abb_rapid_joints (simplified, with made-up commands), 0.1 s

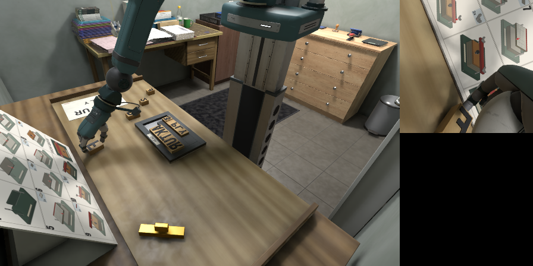R joints 12 80 72 -13 -27, 708 -140 40, 5 -29 -95, 99 16 1, 31, tips 15 13 124, 15 74 125, 7 44 65. Torso joints 892. Camera 894 470 534, -60 -51 -62, -67 74 4
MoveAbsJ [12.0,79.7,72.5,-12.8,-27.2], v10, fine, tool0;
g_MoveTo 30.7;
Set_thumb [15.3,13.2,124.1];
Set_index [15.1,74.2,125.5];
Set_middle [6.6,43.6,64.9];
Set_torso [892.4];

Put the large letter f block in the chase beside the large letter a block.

MoveAbsJ [11.8,74.8,82.6,-23.3,-29.9], v500, fine, tool0;
g_MoveTo 15.8;
Set_thumb [15.7,20.4,123.5];
Set_index [15.8,66.9,124.6];
Set_middle [6.6,43.6,64.8];
